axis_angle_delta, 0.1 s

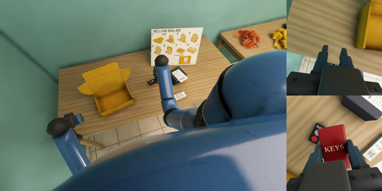R 518 -368 126, 15 -19 -97, -64 -76 5, 57. L 434 232 161, 45 0 -89, 0 -100 0, 30. Base. Camera 89 -28 831, 43 -20 -88, -42 -91 0

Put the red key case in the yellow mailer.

right position: 0.6 5.2 0.0; rotation: 0.12 0.05 0.99 5.5; gripper: 4.0
left position: 0.0 0.0 0.0
base: 0.0 0.0 0.0
